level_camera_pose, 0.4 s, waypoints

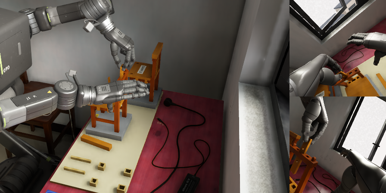R -25 595 840, 59 73 35, 76 -65 5, 96, tips 15 -29 113, 21 122 113, 4 123 114, -13 123 111, -28 118 91. L -56 533 965, 1 100 -1, -97 1 22, 0, tips 15 -40 125, 24 -54 126, 6 -55 125, -10 -42 56, -22 -42 51. Base. Camera 841, 3 57 82, 100 -5 0
R494649460559573535576435505096t500500500i500500500m500500500r500500500l500500500 L486633491501600499403501522000t500500500i500500500m500500500r500500500l500500500 B500500500

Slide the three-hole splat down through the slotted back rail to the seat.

Rt500500499l500501499 L486637491501600499402501522000t503478490i497512496m500510495
